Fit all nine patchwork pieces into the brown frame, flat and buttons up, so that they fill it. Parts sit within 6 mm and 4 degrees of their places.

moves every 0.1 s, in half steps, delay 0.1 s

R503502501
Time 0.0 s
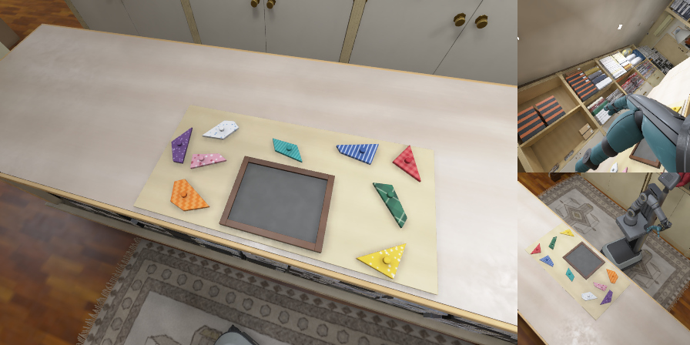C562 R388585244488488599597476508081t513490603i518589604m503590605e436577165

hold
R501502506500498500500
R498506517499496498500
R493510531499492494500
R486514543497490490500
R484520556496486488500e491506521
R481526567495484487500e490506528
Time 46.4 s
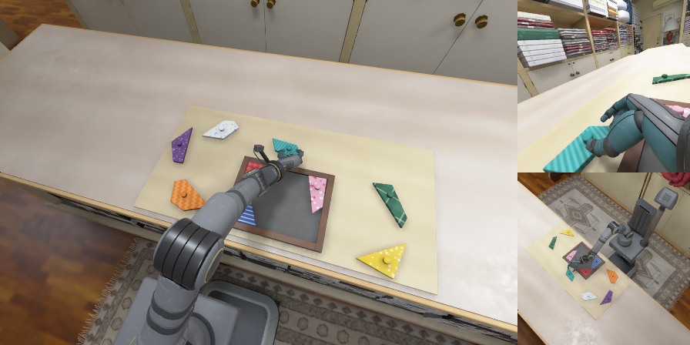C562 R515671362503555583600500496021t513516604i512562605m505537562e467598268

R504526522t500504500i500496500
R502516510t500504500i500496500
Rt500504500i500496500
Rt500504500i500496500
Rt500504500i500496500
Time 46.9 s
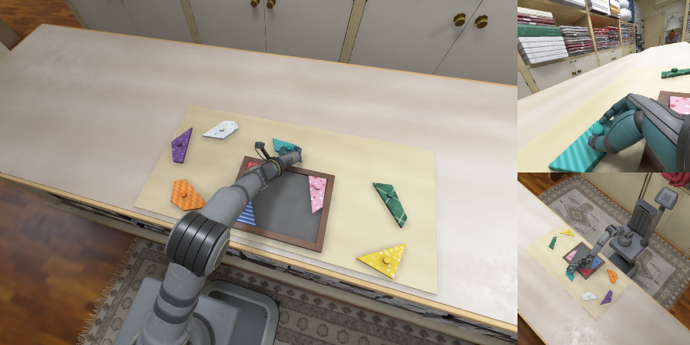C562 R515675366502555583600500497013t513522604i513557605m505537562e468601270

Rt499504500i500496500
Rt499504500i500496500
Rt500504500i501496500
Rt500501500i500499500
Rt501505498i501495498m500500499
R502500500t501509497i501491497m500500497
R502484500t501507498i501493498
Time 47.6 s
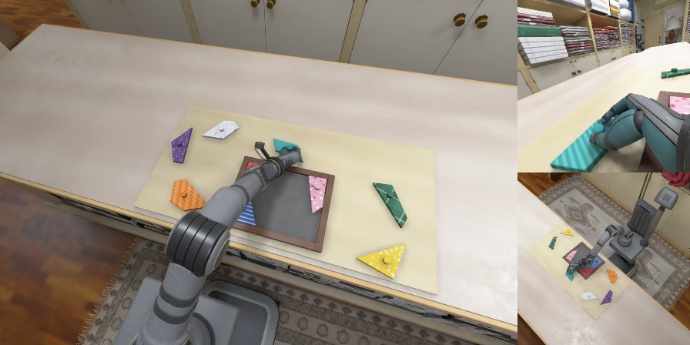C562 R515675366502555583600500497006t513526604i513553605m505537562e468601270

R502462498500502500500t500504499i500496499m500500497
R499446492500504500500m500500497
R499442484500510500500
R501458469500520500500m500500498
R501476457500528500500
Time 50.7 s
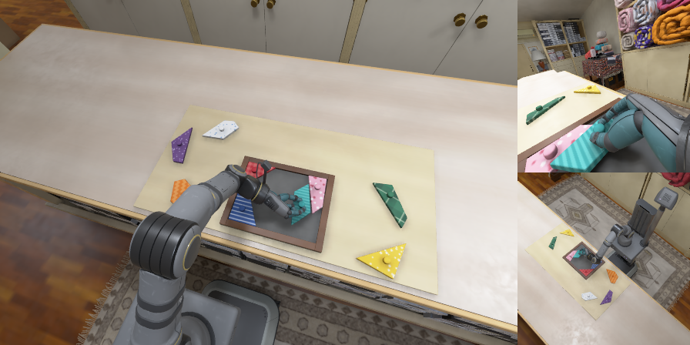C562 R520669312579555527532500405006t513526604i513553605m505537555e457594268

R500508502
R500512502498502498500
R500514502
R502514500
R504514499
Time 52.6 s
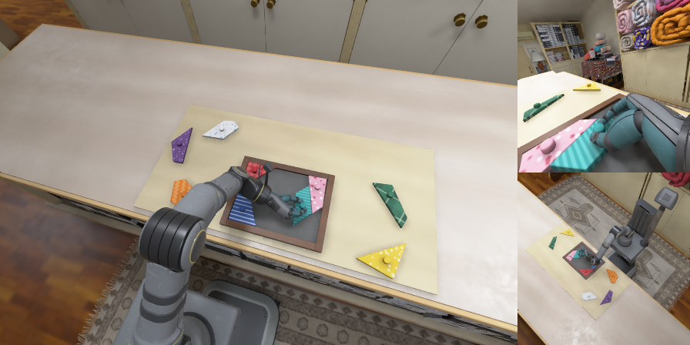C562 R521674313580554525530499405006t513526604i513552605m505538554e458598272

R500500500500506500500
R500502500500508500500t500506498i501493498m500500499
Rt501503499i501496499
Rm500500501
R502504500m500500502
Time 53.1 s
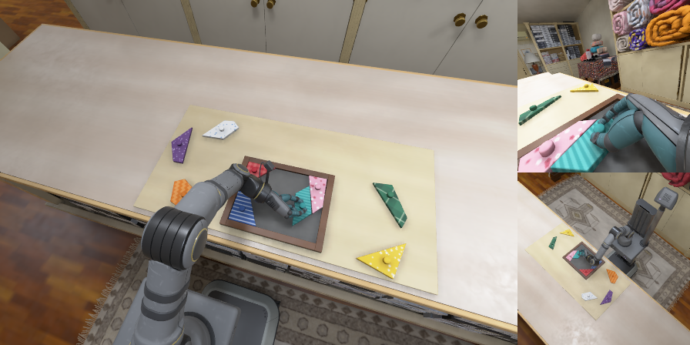C562 R521673312581554522526499404007t513526604i513552605m506537553e458598272

R502506500500498500500t500504499
hold
Rt500505499m500500501
Rt499506499i500494499
Rt500507498i501493498
Rt500508498i501492497m500500499
Rt500510498i501490497m500500498
R502500502500502500500t500510497
R502498502500504498500
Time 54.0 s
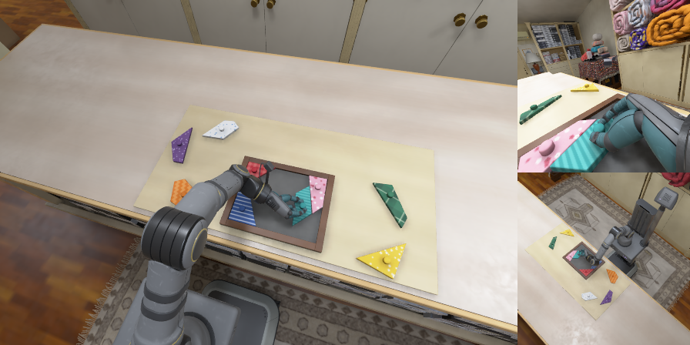C562 R521674312581554522527499404006t513527604i513552605m506537554e458598272

R502500502500506498500t500508498i501492498
R502502500500508500500t500504499i501495498
Rt501503499m500500501
R502504500500502500500
R502506500500498500500i501496499m500500502
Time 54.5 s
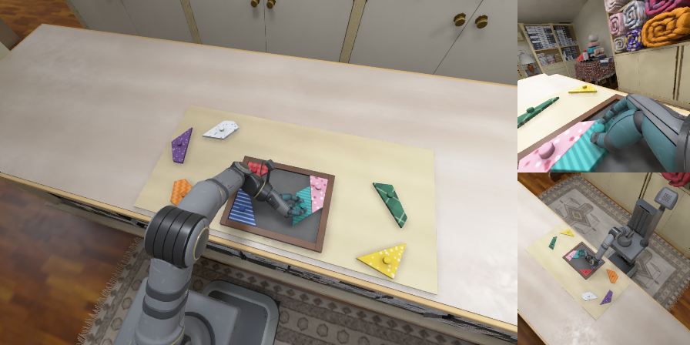C562 R521673313582554519523499403006t513526604i513552605m506537554e459600273

hold
R500506500500498500500
hold
hold
R502504500t499505499i500494498
Rt499506499i500493498
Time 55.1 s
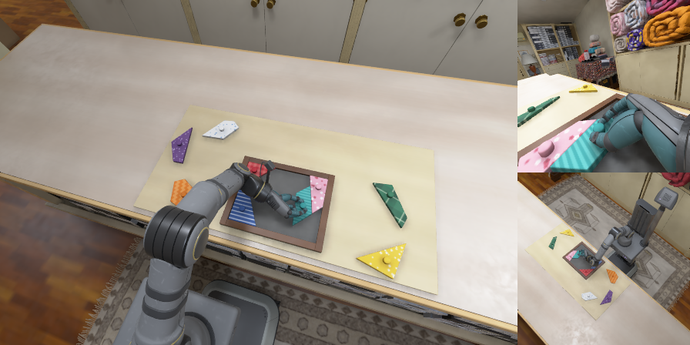C562 R521674313582553520524499403007t514526604i513553605m506537555e459600273

Rt499504499i500496499
R502502500t500501500i501500500
Rt500499500i500501500
Rt500498500i500502500
R502502500t500497500i500502500
Rt500497500i500503500
R500494500t500491500i500508500m500500502
R498476500t500489500i500510500m500499504
R502462500500498500500t499491500m500500505
R516458497500496500500i499505500m500500504
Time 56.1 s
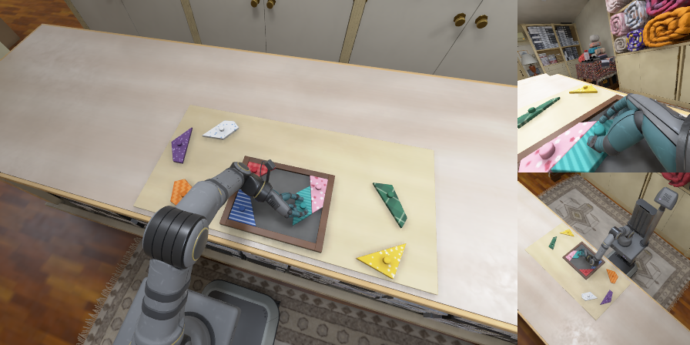C562 R521671313582554520524499403021t514516604i513563605m506537558e458597271

R540468497500492500500m500500503
R571484498500486500500
R597498498500480500500t500499500
R615504497500478500500
R625506498502476500500
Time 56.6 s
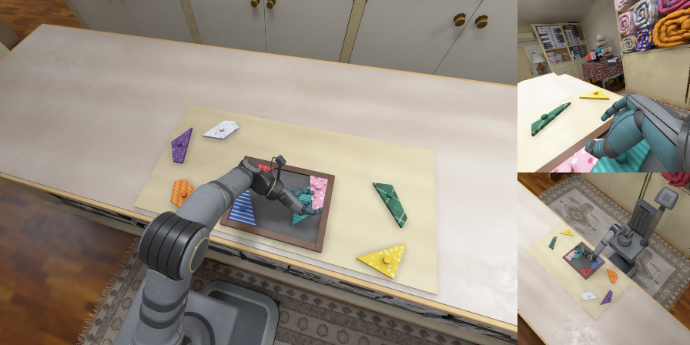C562 R535666312580554528534499406026t513513604i512566605m506537562e463596268

R630506499502474500500
R629508497500474500500
R629508497500474500500
R623508498500474500500
R611508498502476502500
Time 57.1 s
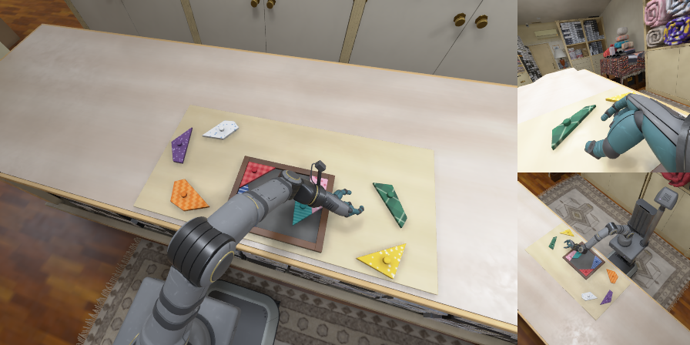C562 R564667313573554543551499414027t513512604i512566605m506537562e474601266

R591506497502480500500
R563504500502486500500
R538502500
R518502501500496500500
R506502501
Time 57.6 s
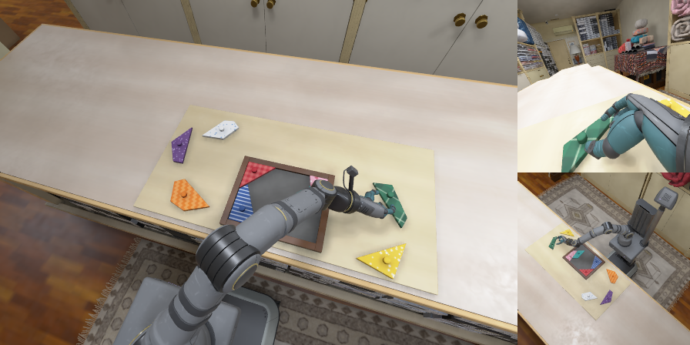C562 R580667313567554551561500421027t513512604i512566605m506537562e480606265

hold
hold
hold
R514512510t500502500i501498500
R526522520t500505500i501495500
R535534529500502500500i500495500
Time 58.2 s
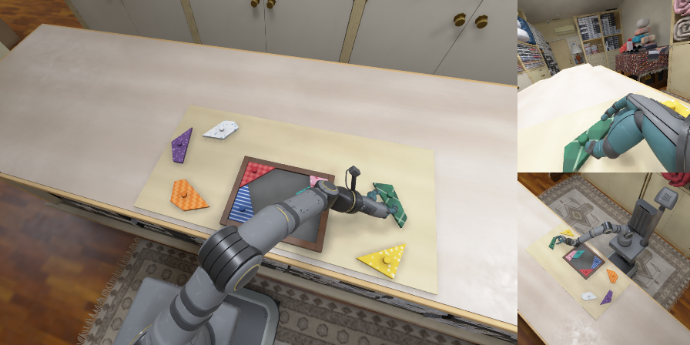C562 R581668314567554552561500421026t513513604i513565605m506537562e482609265

R533536529t500505500i500496500
R526532522t500504500i500496500
R516524514t500504500i500496500
R509514505t500504500i500496500
R502508502t500504500i500496500
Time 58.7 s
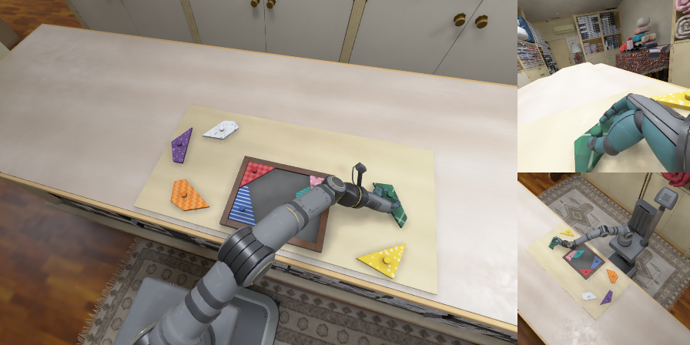C562 R588675319567554551560500420016t513519604i513558605m506537562e486620268

R500504500t500504500i500496500
Rt499504500i500496500
Rt499504500i500496500
Rt499504500i500496500
Rt499499500i500496500
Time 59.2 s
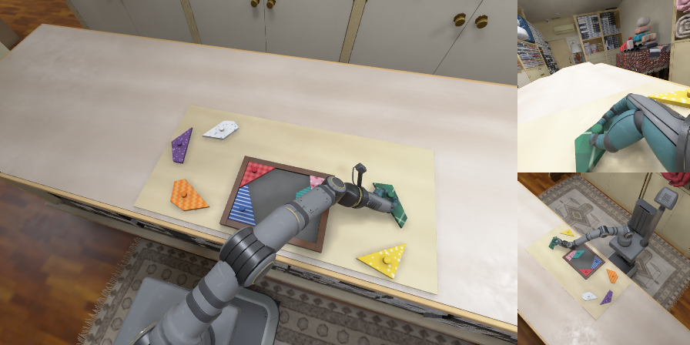C562 R588675319567554551561500420008t513524605i513553605m506537562e486620268

Rt500503499i500498499
Rt500507498i501495498m500500499
R500500500t501512497i502491497m500500497
R500482500t500508498i501494498
R500462500t500504499i500497499m500500497
R492446501500496500500m500500497
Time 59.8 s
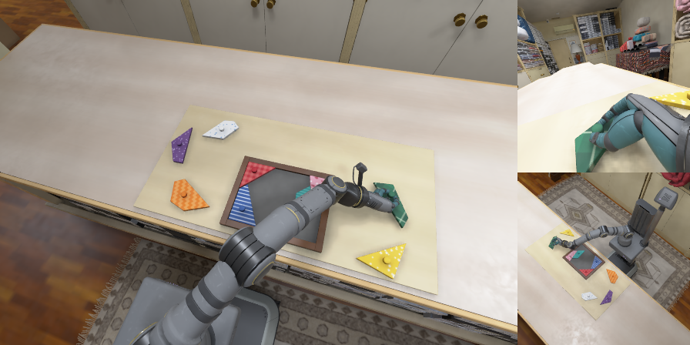C562 R588672319567554551561500420006t513525604i513552605m506537559e486618267

R484442503500490500500
R466456504500480500500i501496499
R450476506500470500500
R438494506500462500500
R430500505500458500500t500505499i500495499m500500499
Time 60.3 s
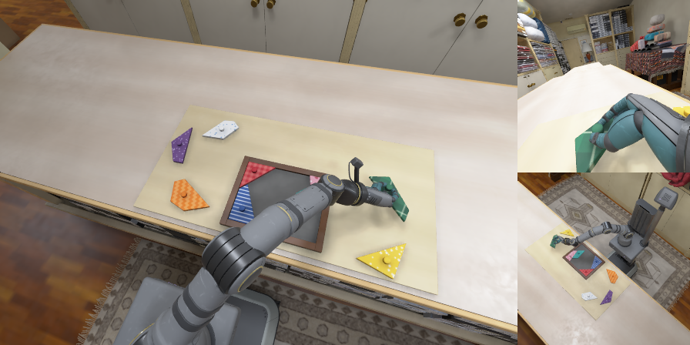C562 R579663320557553562574500432007t513525604i513552605m506537557e480604263

R428504506498456502500t500506498i500493498
R426504504498456502500t500507498i501492498m500500498
R426506506498456502500t500509498m500500498
R426504508498454502500t501510497i502491497
R429504510498454500500i502490497m500501498
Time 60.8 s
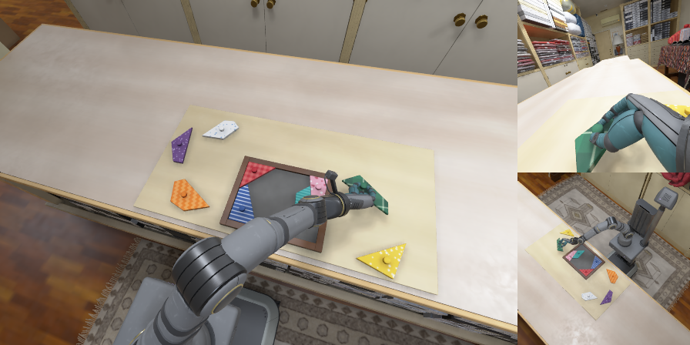C562 R561663322532555577592500461006t513526604i513552605m506537554e475593254

R429502510500454500500
R429500512500454500500
R429500512500454500500
R429500512500454500500
R429502512500454500500
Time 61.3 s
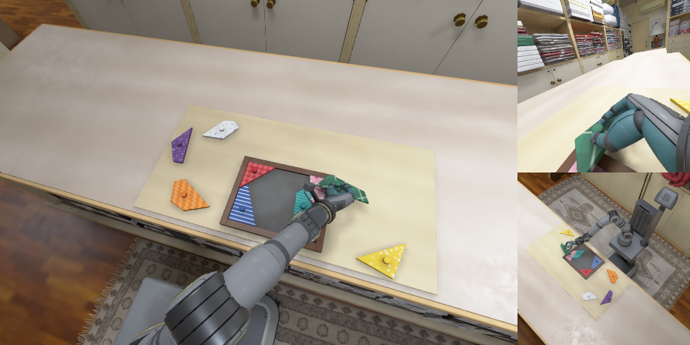C562 R544664325503555583600500496006t513526604i514552605m506538553e478588241

R429502514500454500500e522502440
R429502514500454500500e528510439
R429502514500454500500
R429500514500454500500
R429500514500454500500
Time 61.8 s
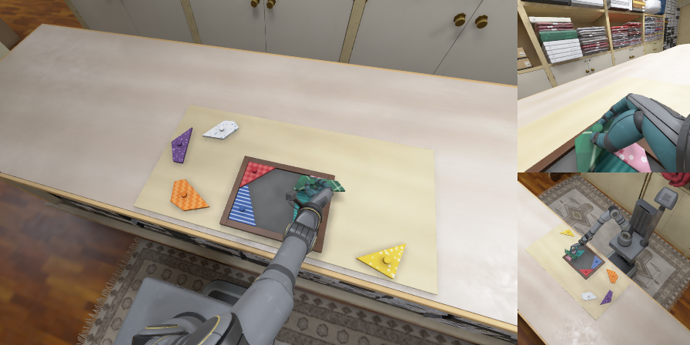C562 R526664327473556579595501531006t513526604i514552605m506538553e484590229

R431502513500454500500
R436502515500458500500
R443500513502462498500
R449496512502466498500e582680405
R449492512504464497500
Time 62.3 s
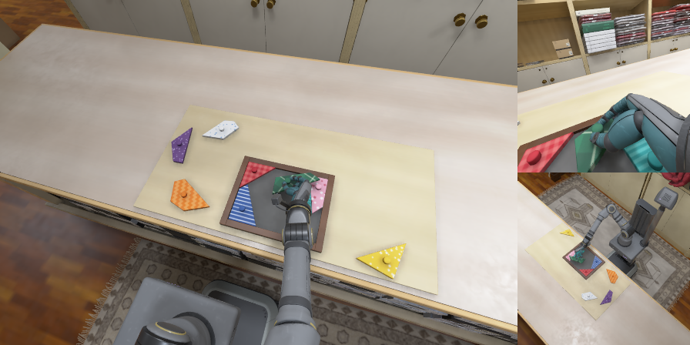C562 R510664330450557565580501560006t513526604i514552605m506538553e499613210

R437496512502460500500
R429500514502456500500
R433502513500458500500
R443504513500464500500t502508498i501492497
R457510511500474500500t502504499i500495498
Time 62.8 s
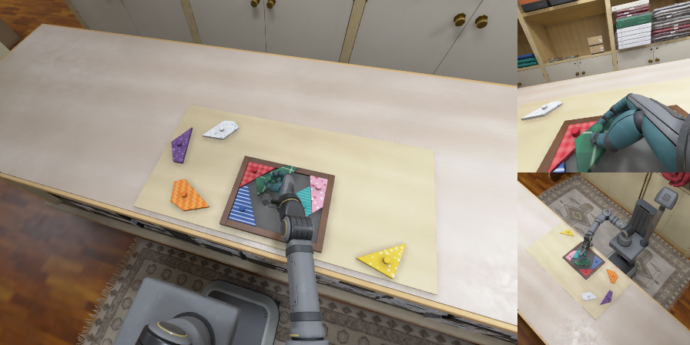C562 R495663332433557547558500582006t513526604i514552605m506538553e505639209

R473524507500484500500t501503500i499496499m500500501e503540518
R486536502500492500500i500496499m500499502e499536508
R496536501500496500500t500504499e501524504
R498526502m500500502
hold
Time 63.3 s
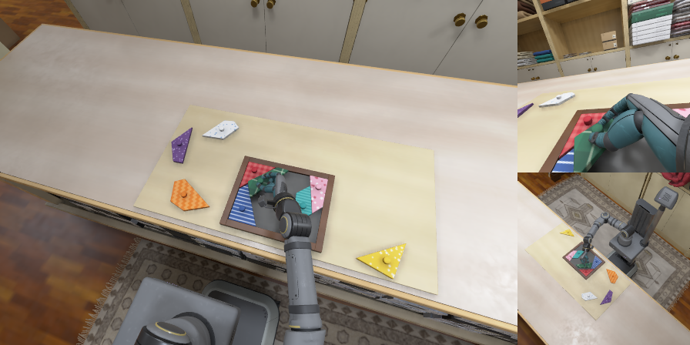C562 R491669332429557542551500586007t514525605i513552605m506537555e505646211

hold
hold
R500504500
R502504500504496499500
R502506502510492496500
R502508502509492494500t499505499i501495499
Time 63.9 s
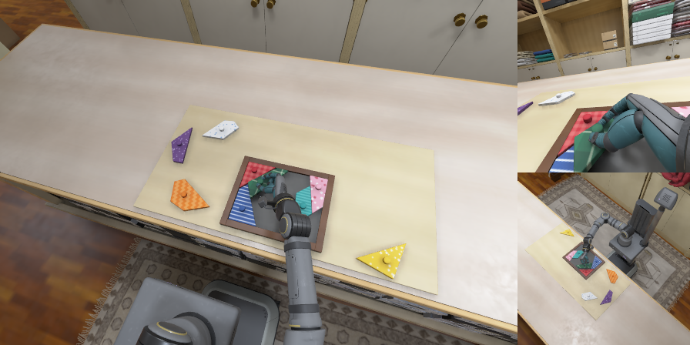C562 R491670332429556542550499587007t514525604i513552605m506537556e505648211

R500512502
R500514500
R500516500
R498514502
R497510507
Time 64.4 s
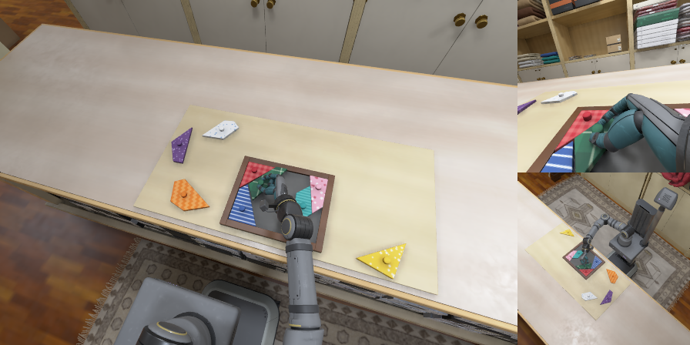C562 R491672332429557542547495588007t513525604i513552605m506537556e505651211

R495508509
R497508507
R497508505
R498508502
R498508502t499506498i500494498
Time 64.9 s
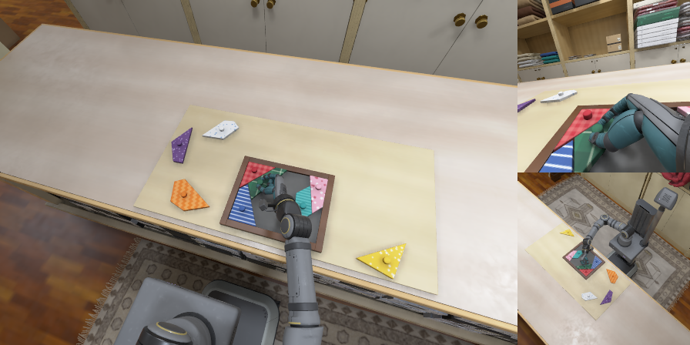C562 R490673333429557542547495588007t514525605i513552605m506537556e505651212

Rt499508498i501493498
Ri501492498m500500499
Rt499509498i502491497m500500498
Rt499510498i502490497
Rt498511497m500500498
Rt499505499i500495499m500500499
R498504502t499500500i499500500m500500501
Rt500499500i500501500
Rt500498500i500502500
Rt500498500i500502500
Rt500497500i500503500
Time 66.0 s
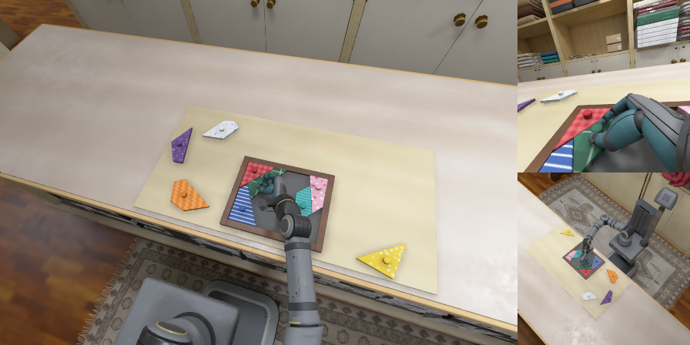C562 R490673334429557542547495588009t516524605i513554605m506537555e505651212

R500492500t499490500i500509500m500499502
R502474500t497485499i499512500m500500505
R498460502t497488500m499499506
R487458510t498495500m499500505
R467468524500498502500t499500500i500502500e506472521
